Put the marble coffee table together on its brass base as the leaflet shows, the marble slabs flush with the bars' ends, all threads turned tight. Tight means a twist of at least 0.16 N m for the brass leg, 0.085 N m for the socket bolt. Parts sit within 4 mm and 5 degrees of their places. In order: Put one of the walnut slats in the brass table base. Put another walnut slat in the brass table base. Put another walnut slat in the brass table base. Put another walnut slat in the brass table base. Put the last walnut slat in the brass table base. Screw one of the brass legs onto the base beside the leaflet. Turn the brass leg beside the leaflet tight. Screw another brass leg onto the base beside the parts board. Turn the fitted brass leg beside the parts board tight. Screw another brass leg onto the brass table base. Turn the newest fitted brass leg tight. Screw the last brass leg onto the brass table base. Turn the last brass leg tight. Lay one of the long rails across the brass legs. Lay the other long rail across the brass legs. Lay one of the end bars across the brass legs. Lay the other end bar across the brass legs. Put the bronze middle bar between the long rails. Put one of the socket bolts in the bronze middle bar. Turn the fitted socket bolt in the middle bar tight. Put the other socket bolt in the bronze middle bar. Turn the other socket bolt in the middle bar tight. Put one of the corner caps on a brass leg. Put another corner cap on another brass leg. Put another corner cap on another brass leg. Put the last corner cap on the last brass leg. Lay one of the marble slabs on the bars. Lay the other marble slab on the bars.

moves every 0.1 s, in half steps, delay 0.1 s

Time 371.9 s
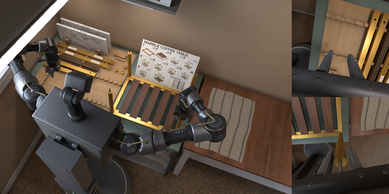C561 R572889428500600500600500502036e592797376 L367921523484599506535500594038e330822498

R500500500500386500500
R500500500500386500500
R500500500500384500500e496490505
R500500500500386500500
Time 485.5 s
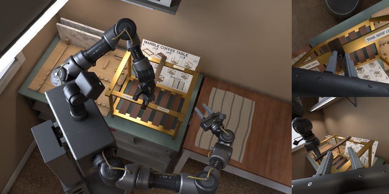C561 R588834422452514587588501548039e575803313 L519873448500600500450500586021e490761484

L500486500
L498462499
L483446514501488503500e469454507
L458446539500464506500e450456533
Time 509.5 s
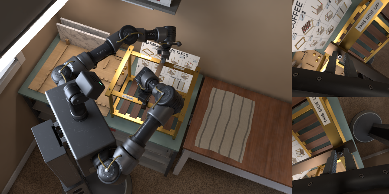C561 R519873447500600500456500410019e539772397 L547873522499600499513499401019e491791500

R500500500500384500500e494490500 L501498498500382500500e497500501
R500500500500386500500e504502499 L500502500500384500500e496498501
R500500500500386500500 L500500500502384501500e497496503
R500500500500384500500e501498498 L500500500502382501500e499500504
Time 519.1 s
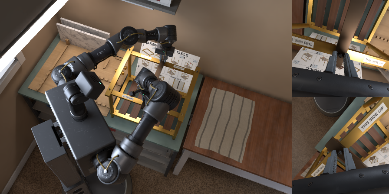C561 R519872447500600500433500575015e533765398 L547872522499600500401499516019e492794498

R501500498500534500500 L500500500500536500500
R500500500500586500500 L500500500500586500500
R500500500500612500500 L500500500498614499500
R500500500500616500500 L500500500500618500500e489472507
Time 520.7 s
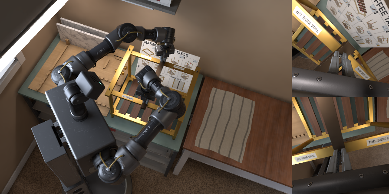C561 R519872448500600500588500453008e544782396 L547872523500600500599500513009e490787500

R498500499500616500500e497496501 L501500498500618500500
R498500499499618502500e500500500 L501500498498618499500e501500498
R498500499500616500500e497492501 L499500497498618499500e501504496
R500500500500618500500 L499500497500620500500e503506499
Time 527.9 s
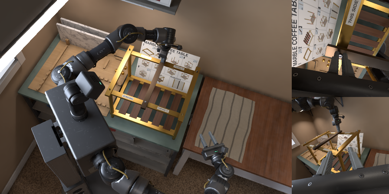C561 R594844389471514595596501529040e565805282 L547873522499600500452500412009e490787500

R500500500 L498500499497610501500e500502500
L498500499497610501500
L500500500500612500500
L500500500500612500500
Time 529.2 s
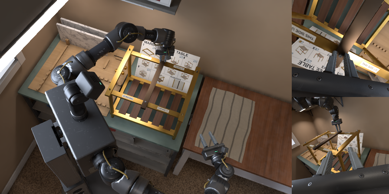C561 R594844389471514595596501529040e565805283 L547872523499600500400499507021e490783499

L500496500
L500480500
L500462500
L499454497
L499458497
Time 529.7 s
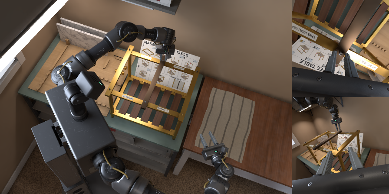C561 R594845389471514595596501529040e565805283 L547869523499600500400499507021e490780498

L498476499
hold
hold
hold
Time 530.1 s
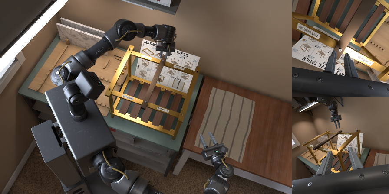C561 R594844389471513595596501529040e565805283 L547863522499600500400499507021e489777497

L500500500
hold
hold
hold
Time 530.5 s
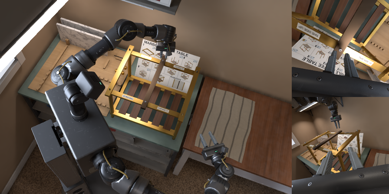C561 R594845389471514595596501529040e565805283 L547863522499600500400499507021e489777497

hold
B500500498
B500500488
B500500470
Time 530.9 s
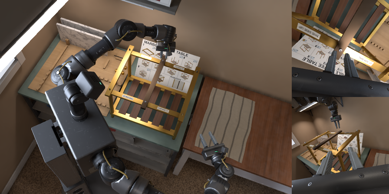C561 R594844388472514595596501528040e564805281 L548863522499600500400499508021e490777497

R500500494500502500500 L501500496 B500500452
L505498491 B500500439
B500500433
R500500494 B500500434
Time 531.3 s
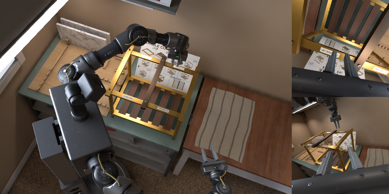C561 R594845365486514598599501514040e553805267 L567864504499600500402499521021e504777490

B500500440
B500500453
R498498508 B500500471
L498502508 B500500488
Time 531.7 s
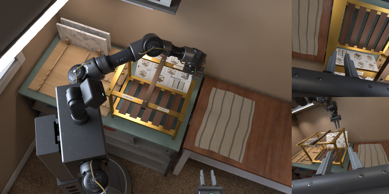C561 R590845338502513599600501498040e530805246 L587863480499600501407499537021e524777474

R501500509 L498502508
hold
hold
hold
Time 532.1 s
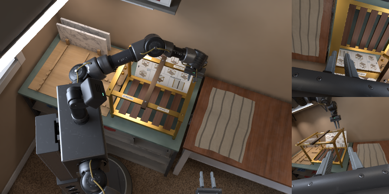C561 R591845339503514599600501497040e530805247 L587864481499600501407499537021e524777474

hold
L495496524501488496517
L492496554502474492500
L488494586502460488500
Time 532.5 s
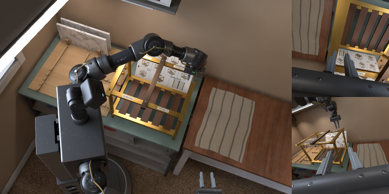C561 R591845338503513599600501497040e530805247 L586863483500600502405500532021e524777476

R498498506 L487492603502452486500
L486490613502450486500
L487492611503452490500
L487500609502456492500e486532538
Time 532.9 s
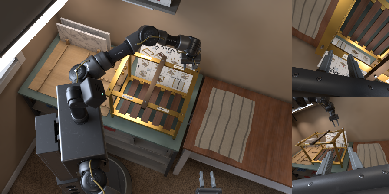C561 R590844340502514599600501497040e530805247 L584862504509600504400508500038e517777489

L485508608502458494500
L480520607499460496500
L471530606499460497500
L462542597497462497500
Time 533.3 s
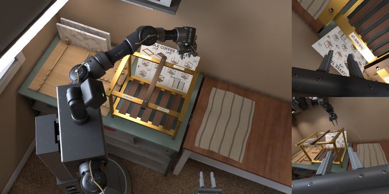C561 R591845339503514599600501497040e530805246 L580864526510599507405512471038e515784495

L452550588496464499500
L443552577494464498500
L434552572494466500500
L427550565492468500500
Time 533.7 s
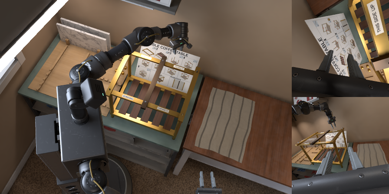C561 R591845339502514599600501497040e530805247 L570874543509599506416511447038e512793502

L421546559490470499500
L414542555490470499500
L409538549490470497500
L407538544489472496500
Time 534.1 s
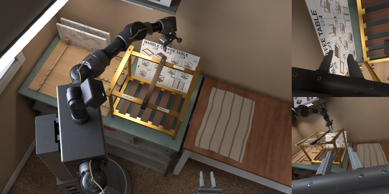C561 R591845339502514599600501497040e530805247 L552884557509600501431507427038e497799517

L403536541489472496500
L404538539490472499500
L403538537490472499500
L406542534490472497500
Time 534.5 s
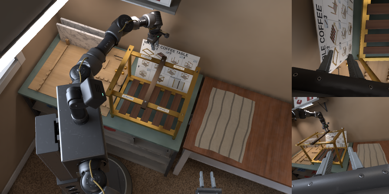C561 R590844339502514599600501497040e530805247 L534891564511599496445503416038e484801526

L407544530490472497500
L407550530491470495500
L408556528493470496500
L414564521493470496500
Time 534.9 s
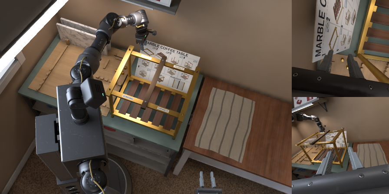C561 R590845339502514599600501497040e530805247 L516901570515599492464498407038e468806533

L422572516495468494500
L429582507497466495500
L435586501500466494500
L442592492502468494500
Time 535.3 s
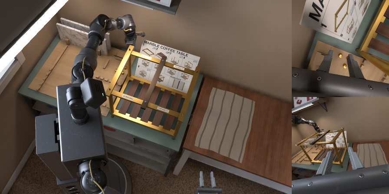C561 R590845339502514599600501497040e530805247 L498919573520598494489496401038e451815536

L448594484502468494500
L453598477502468494500
L459594477504470493500
L470584482504478495500
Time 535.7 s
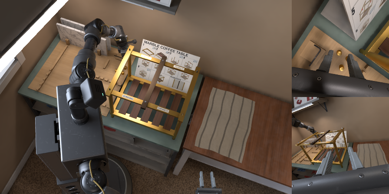C561 R590845339502514599600501497040e530805247 L488938570524597500511498401038e444823535

L481566488503488497500
L491538495
L497514497500498500500
hold
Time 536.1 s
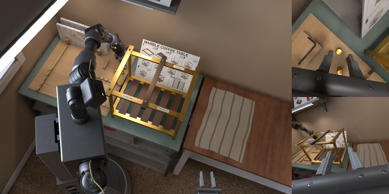C561 R590845339502514599600501497040e530805247 L486947568525597503516499401038e445829534

hold
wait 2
L502500501
hold
L502500501
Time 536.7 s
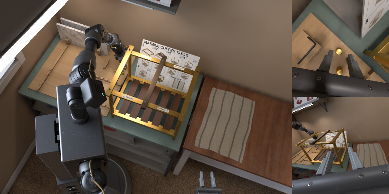C561 R590845339502514599600501497040e530805247 L486947568525597502516498401038e445829534

hold
hold
hold
L500518500
L500536500503500499500
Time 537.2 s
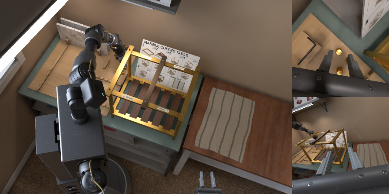C561 R590845339502514599600501497040e530805247 L486948568525597503516498401038e446830533

L502554501
L501560503503500499500
L500554500
L498538499
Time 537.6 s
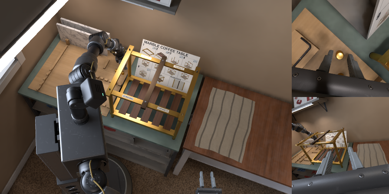C561 R591845339502514599600501497040e530805247 L486959568526597503516499401038e450842529

L500518500
hold
hold
L498500499502500501462
